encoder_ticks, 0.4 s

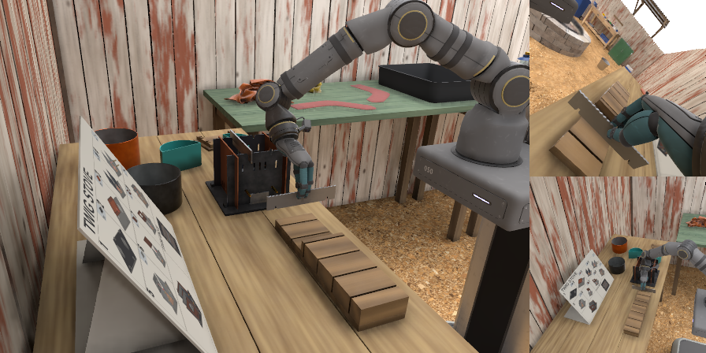R joints 18 54 -7 76 48 80 -136, 499 -53 95, 0 17 -98, -1 98 17, 0, tips 13 36 104, 18 45 105, 3 46 105. Torso joints 586. Base. Camera 880 679 497, -34 -85 -41, -93 36 3
2254,2663,1968,2911,2599,2960,501,0,13,36,104,18,45,105,3,46,105,586,0,0,2048

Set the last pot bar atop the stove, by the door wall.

2254,2620,1966,2922,2594,2981,527,0,18,67,85,16,24,94,4,35,99,586,0,0,2048
